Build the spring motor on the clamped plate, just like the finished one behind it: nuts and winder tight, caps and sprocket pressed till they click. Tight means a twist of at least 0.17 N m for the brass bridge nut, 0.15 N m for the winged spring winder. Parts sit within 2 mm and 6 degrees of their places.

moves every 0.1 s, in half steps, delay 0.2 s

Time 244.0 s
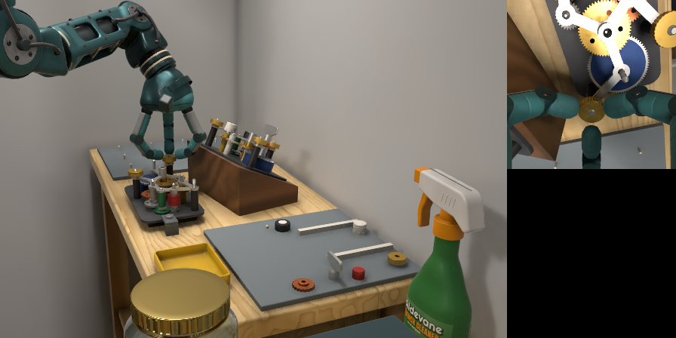C519 R467576495500600500405500530025t500479636i518510636m482510636e419520442

R500504500500572500500t500500499i498499499m502499499
R500504500500590500500t500503497i495497496m505497496
R500504500500588500500
R500500500500558500500t500501500i498499499m502499499
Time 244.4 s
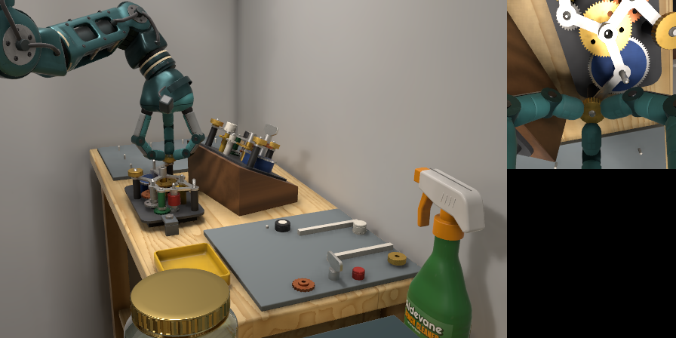C519 R467576495501600500410500544019t500483637i516509637m485509637e420519445

R500496500499518502500t500500501i500500501m499500501
R500496500499468502500t500499501i501501501m498501501
R500498500500430500500t500498501i502501501
R498500499500412500500t500497500i503502500m497502500
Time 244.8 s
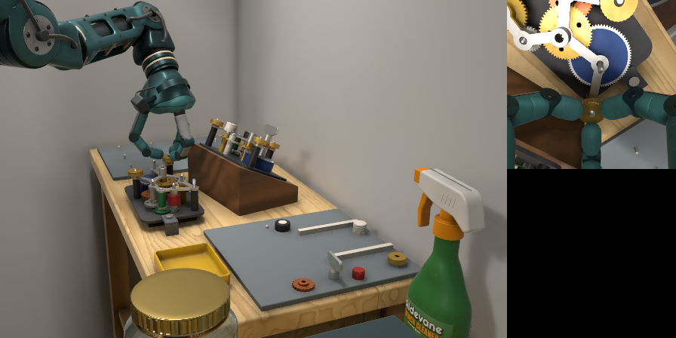C519 R467576495500600500434500575019t500483637i516509637m485509637e423517450

R498500499500414500500t500504499i496498499m503498499
R501502498501444498500t500506499i495497499m505497499
R501504498501484498500
R500504500500534500500t500501499i499499499m501499499
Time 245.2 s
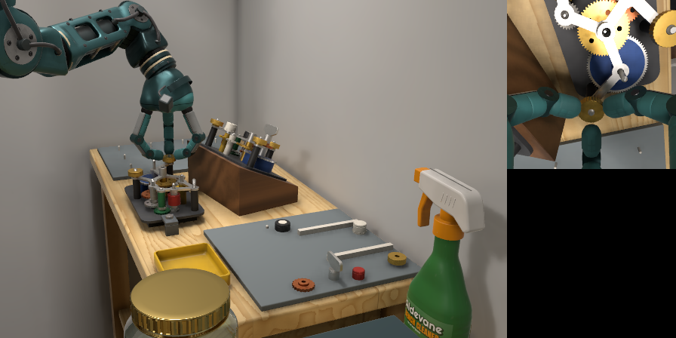C519 R467576495500600500405500530023t500481637i518510637m483510637e419520443

R499506502500572500500t500503497i495497496m505497496
R499506502500590500500t500505496i492495494m508496494
R500502500500588500500t500505497i493496495m507496495
R500500500499560502500t500502499i497499499m502499499
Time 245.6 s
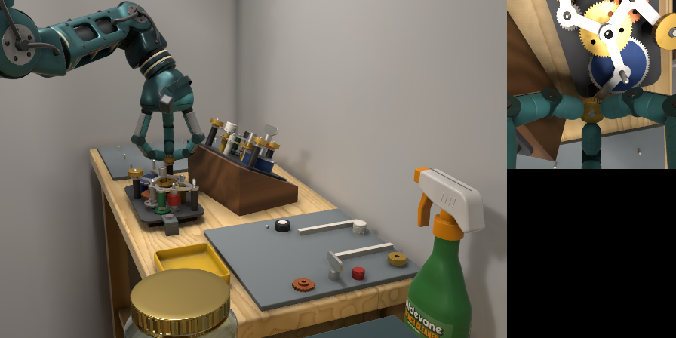C519 R467576495500600501410500543019t500483637i516509637m484509637e420519444

R500498500499520502500t500500501i500500501m499500501
R500498500500470500500t500499501i501501501m498501501
R500498500500430500500t500498500i502501500m497501500
R498500499498410499500t500497500i503502500m497502500
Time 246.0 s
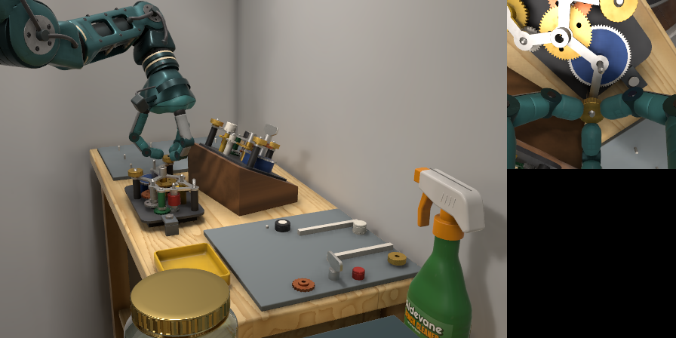C519 R467576495500600500434500575019t500483637i516509637m485509637e423517450

R500500500498414499500t500501499i496498499m504498499
R500502500500444500500t500501499i495497499
R500504500500484500500
R500504500501534498500i499499499m501500500
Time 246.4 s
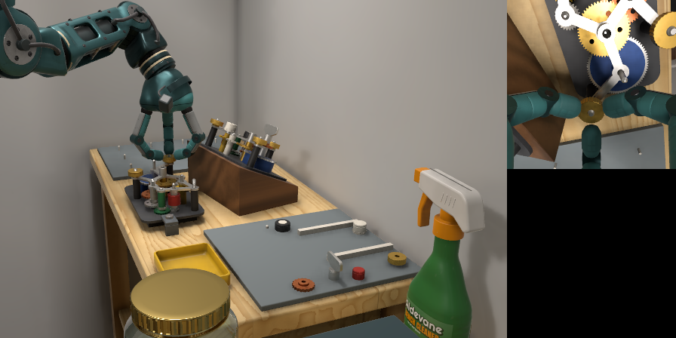C519 R467576495500600499405500530023t500480637i517510637m482510637e419520443

R500504500501572498500t500503498i496498497m504498497
R503504499500592500500t500506497i493496495m507496495
R503502499500588500500t500505497
R503500499500558500500t500502499i498499499m502499499
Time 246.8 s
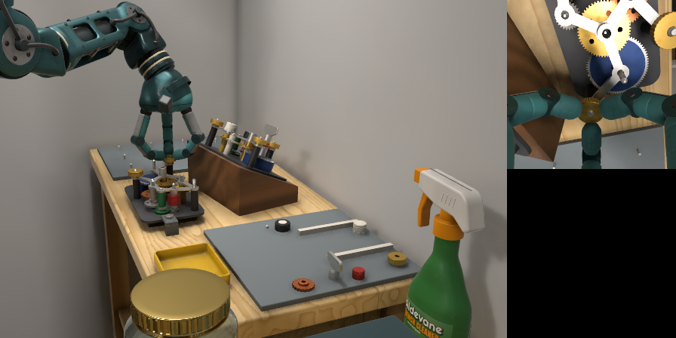C519 R467576495501600500410501543019t500481637i515509637m485509637e419519444

R501498498500520500500t500499500i500500501m499500500
R501498498499470502500t500498500i501501500m498501500
R501498498499430502500t500497500i502501500
R500498500500410500500t500497500i503501499m497502500
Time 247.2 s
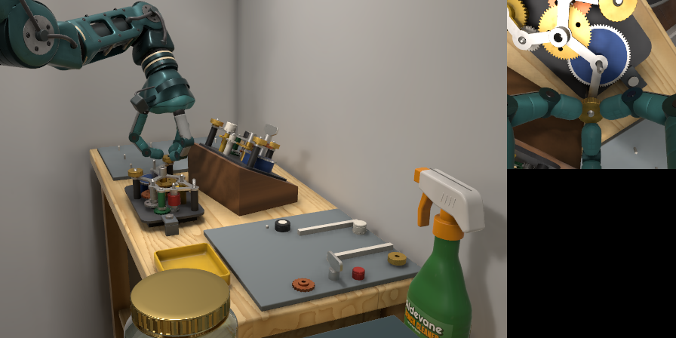C519 R467576495501600500434500575019t500482636i515509637m485509637e423517450

R500500500501414498500t500504500i497498499m503498500
R500502500501444498500t500506500i495497500m504497500
R500504500500484500500i496497500
R500504500500534500500t500500499i499500500m501499500
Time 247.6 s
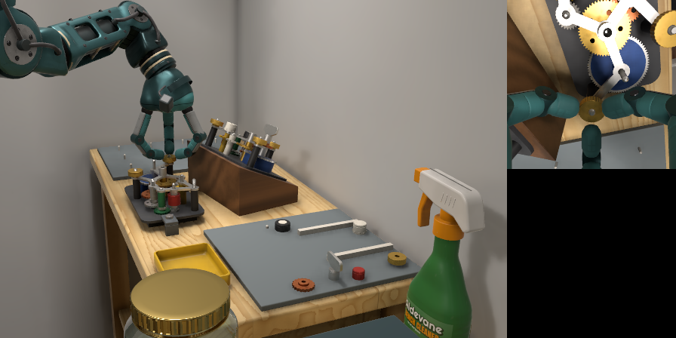C519 R467576495500600500405500530023t500479636i517510637m483510637e419520442

R500506500500572500500t500502497i496498496m504498496
R500506500500590500500t500505496i493496494m508496494
R500502500500590500500t500505497i493496495m507496495
R500498500500560500500t500502500i498499500m502499500
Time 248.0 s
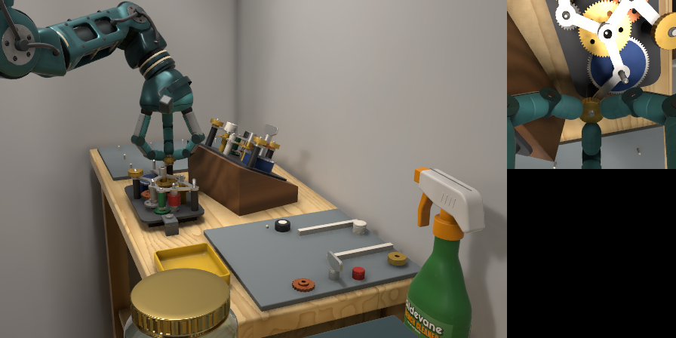C519 R467576495500600501410500543019t500482636i515509637m485509637e420519444

Rt500500501i500500501m500500501
R500496500t500498501i501501501m499501501
Rt500497500i502501500m498501500
Rt500496500i504502500m496502500
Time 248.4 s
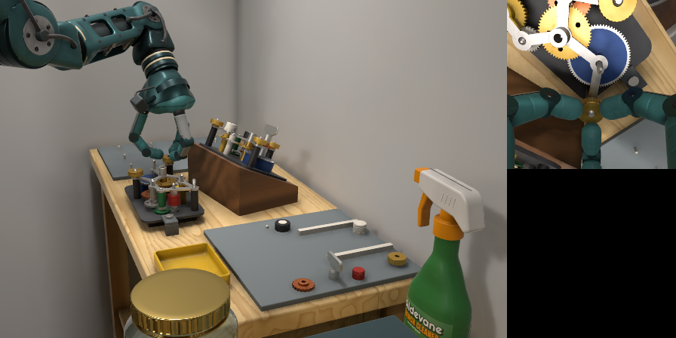C519 R467576495501600501435500576019t500482637i515509637m485509637e423517450

Rt500498500
R501500498499494502500
R501500498499464502500m500500499
R500500500500430500500i500500499
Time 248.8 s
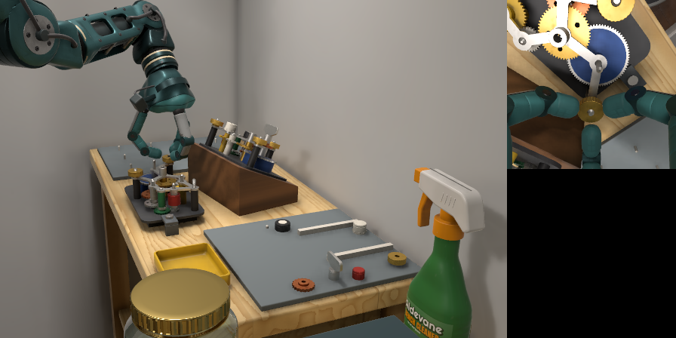C519 R467576495501600500435500576026t500478637i518510637m482510637e423517451

R498500499501412498500
R498500499501414498500t500504500i497498500m503498500
R500502500500444500500t500505500i496497500m504498500
R500506500500484500500t500505499m504498500
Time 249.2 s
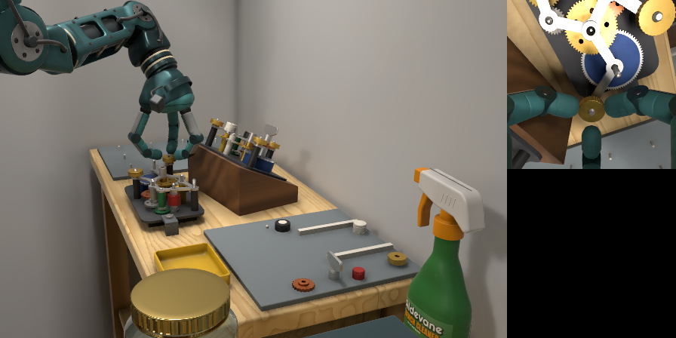C519 R467576495500600500410500544026t500478637i519511637m482511636e420519445

R502504501500534500500t500504500i495497500m504497500
R500504500500570500500t500499500i498499500m501500500
R500504500500590500500t500501498i496498497m504498497
R500504500500590500500t500502498
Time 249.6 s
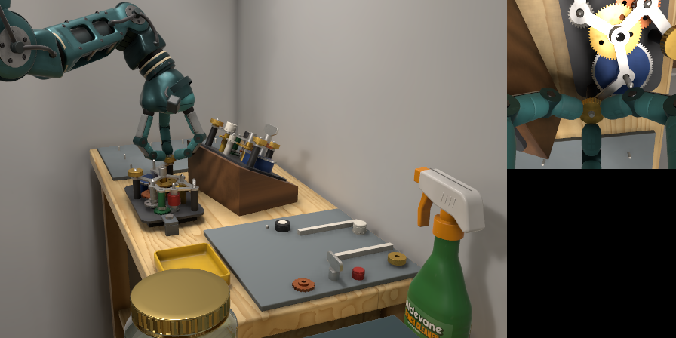C519 R467576495500600500405500530019t500482637i516509637m484509637e419520442

R500500500498560499500t500501500i499499500m501499500
R500496500498518499500t500500501i501500501m499500501
R500496500500468500500t500499501i502501501m498501501
R500498500499430502500t500498500i503502500m497502500
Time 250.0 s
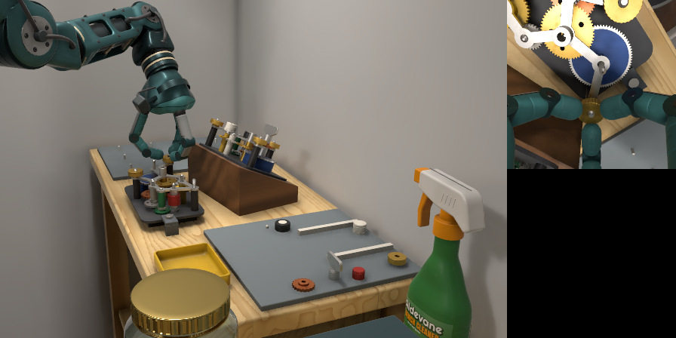C519 R467577495501600500434500575019t500482636i515509637m485509636e423517450

R499500497500412500500t500497500i503502500m497502500
R501500498500414500500t500504499i496498499m504498499
R501502498500444500500t500506499
R500504500500484500500
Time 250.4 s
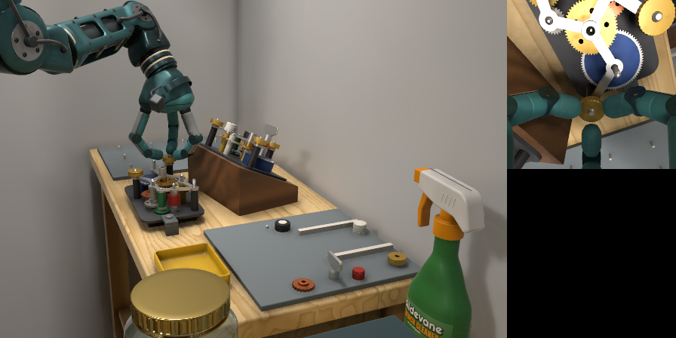C519 R467576495500600500410500544024t500480637i518510637m482510637e420519445

R500506500500534500500t500500499i499499499m501499499
R500506500500572500500t500503497i495497496m505497496
R499504502500592500500t500505496i492495494m508495494
R500502500500588500500t500505497i493496495m507496495
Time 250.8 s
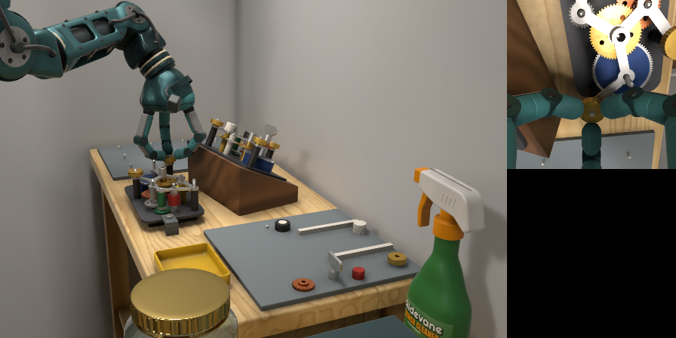C519 R467576495500600500404500529019t500483637i516509637m484509637e419520442

R500500500500558500500t500502499i498499499m502499499
R500498500498520499500t500499500i501500500m499500500
R500498500498470499500i501501500m498501500
R500498500500432500500t500497500i502501500
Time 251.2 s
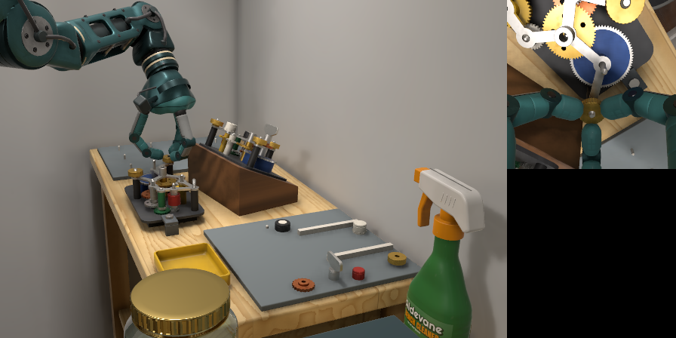C519 R467577495500600501433500575019t500483636i516509637m484509637e423517450

R498498499500412500500t500497500i503502500m497502500
R498500499500414500500t500503500i497498500m503498500
R500502500500444500500t500506500i495497500m505497500
R501504498500484500500i495497500m505497500
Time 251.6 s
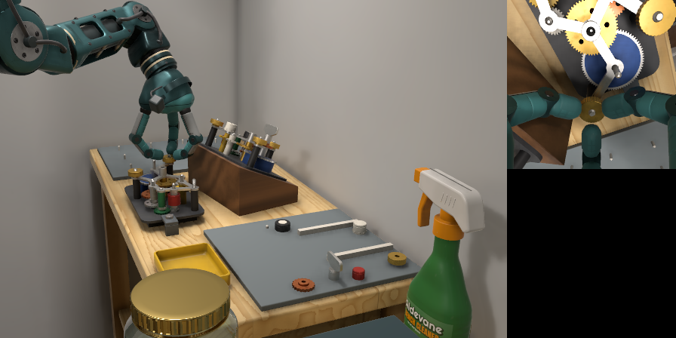C519 R467576495500600500410500545023t500480637i517510637m483510637e420519445

R500504500500532500500t500500499m502499500
R500506500500572500500t500502497i496498496m504498496
R500506500500592500500t500505496i492496494m507496494
R500504500500590500500t500505497i493496495m507496495
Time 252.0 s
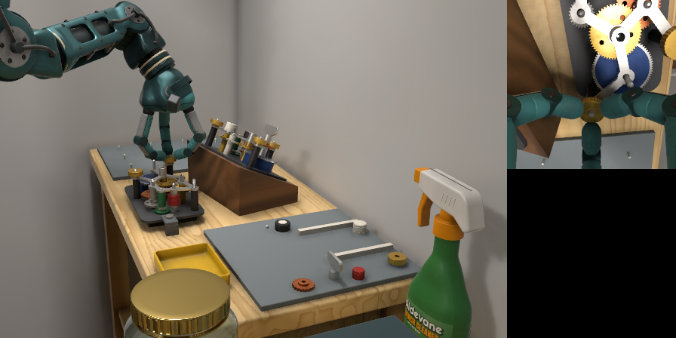C519 R467576495500600500404500529019t500483638i516509638m484509638e419520442

R500500500500560500500t500502500i497499500m502499500
R500498500500520500500t500500501i500500501m500500501
R500498500499470502500t500498501i501501501m499501501
R500500500497432501500t500497500i502501500m498501500
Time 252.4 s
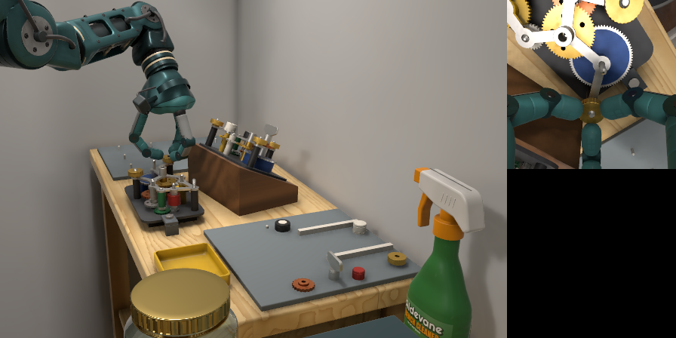C519 R467577495501600501434500575019t500482636i515509637m484509637e423517450

R500500500498412499500t500497500i503502500m497502500
R501500498501414498500t500504499i496498499m504498499
R499502497501444498500t500506499i494497499m505497499
R499504497500484500500
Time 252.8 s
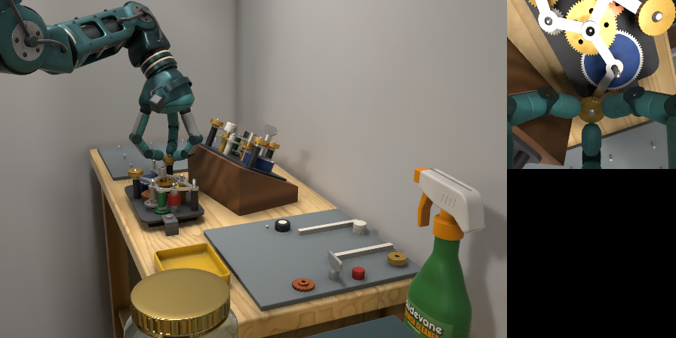C519 R467576495500600500410500545023t500480637i517510638m483510637e420519445

R500504500500532500500t500501499i498499499m502499499
R500506500500572500500t500503497i495497496m505497496
R500506500500592500500t500506496i492495494m508495494
R500504500499590502500t500505497i492496495m508496495
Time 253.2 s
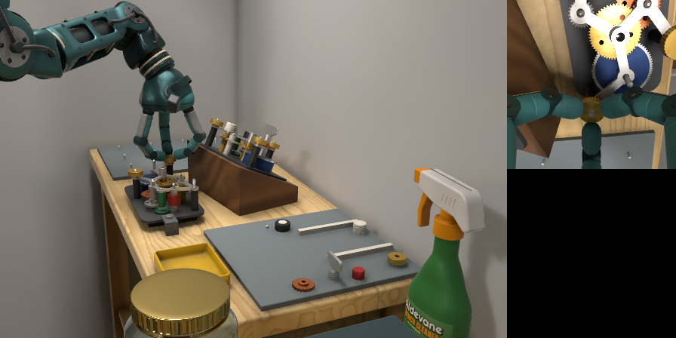C519 R467576495501600500404500529019t500483638i515509638m484509638e418520442

R500500500499560502500t500502499i497498499m503498499
R500498500500520500500t500499501i500500501m500500501
R500498500500470500500t500498500i501501500m499501500
R500500500500430500500t500497500i502501500m498501500
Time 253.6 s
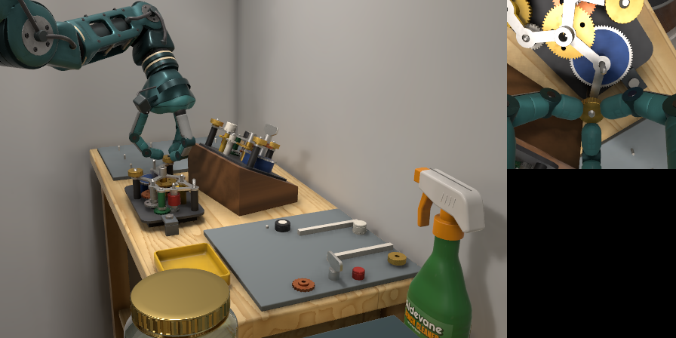C519 R467576495500600500434500575019t500482637i516509637m484509637e423517450

R498500499498412499500t500497500i503502500m497502500
R499500497498414499500t500504499i496498499m504498499
R501502498500444500500t500506499i495497499m505497499
R500504500500484500500
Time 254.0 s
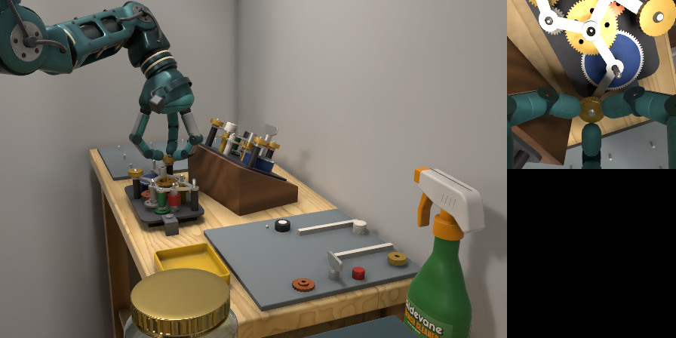C519 R467576495500600500410500544023t500480637i517510638m483510637e420519445

R500504500500534500500t500500499i499499499m502499499
R500506500500572500500t500503497i495497496m505497496
R500506500500592500500t500505496i492495494m508495494
R500504500500590500500t500505497i493496495m508496495
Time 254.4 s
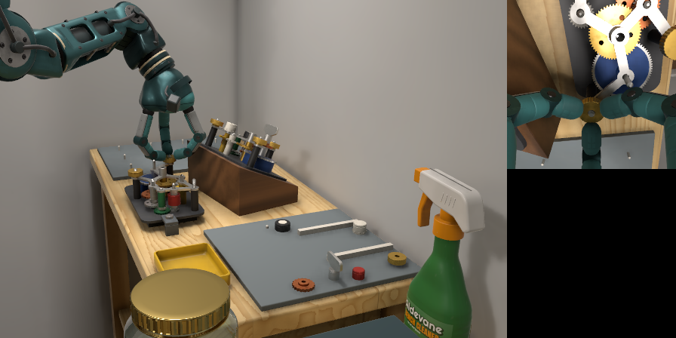C519 R467576495500600500404500529019t500482637i515509638m484509638e419520442

R500500500500558500500t500502500i497498499m503498499
R500498500500520500500t500499501i500500501m500500501
R500498500500470500500t500498500i501501500m499501500
R500500500498432499500t500497500i502501500m498501500
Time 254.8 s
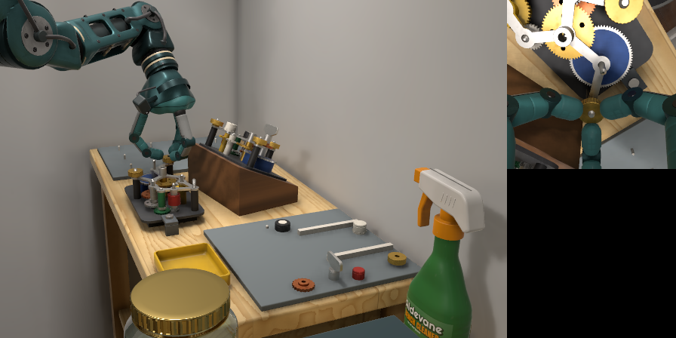C519 R467577495500600501433500575019t500482636i515509637m484509637e423517450

R500500500498412499500t500497500i503502500m497502500
R500500500500414500500t500504500i496498499m504498499
R501502498500444500500t500506500i495497499m505497499
R501504498500484500500
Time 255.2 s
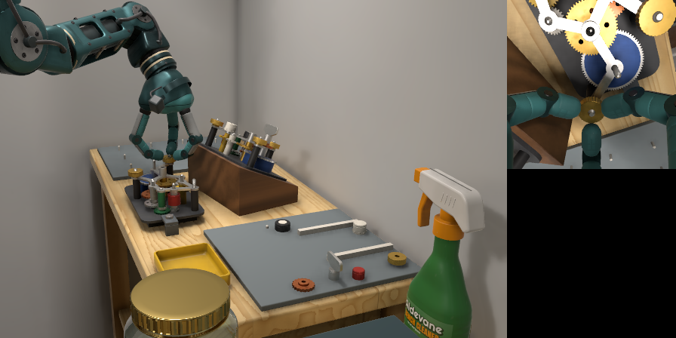C519 R467576495500600500410500545023t500480637i517510637m483510637e420519445

R500504500500534500500t500500499i499499499m501499499
R500506500500572500500t500503497i495497496m505497496
R500506500500590500500t500505496i492495494m508495494
R500502500500590500500i493496495m507496495
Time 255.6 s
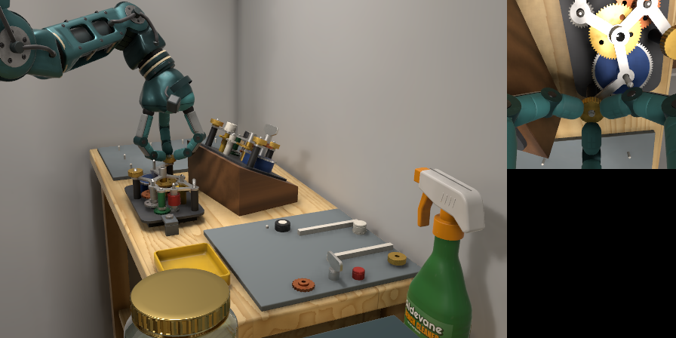C519 R467576495500600500404500530018t500483638i515509638m485509638e419520442

R500500500500560500500t500502499i497498499m503499499
R500498500497520501500t500499501i500500501m500500501
R500498500499470502500t500498500i501501500m499501500
R500498500500432500500t500497500i502501500m498501500
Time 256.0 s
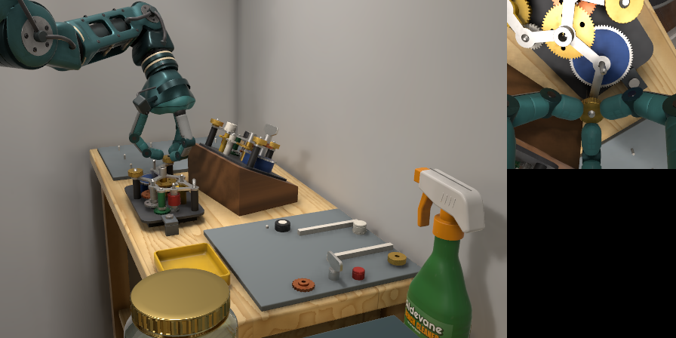C519 R467577495501600501434500575019t500483637i515509637m485509637e423517450

R499500497500412500500t500497500i503502500m497502500
R499500497498414499500t500504499i496498499m503498499
R501502498501444498500t500506499i495497499m505497499
R500504500501484498500
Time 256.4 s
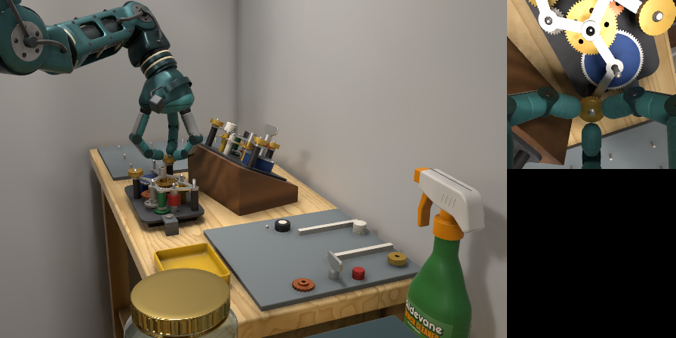C519 R467576495500600500410500545023t500480637i517510637m483510637e420519445

R500504500500534500500t500500499i499499499m501499499
R500506500499564502500t500502498i495497497m505497497
R500504500500554500500t500505496i492496494m508496494
Rt500507496i490495493m510494493
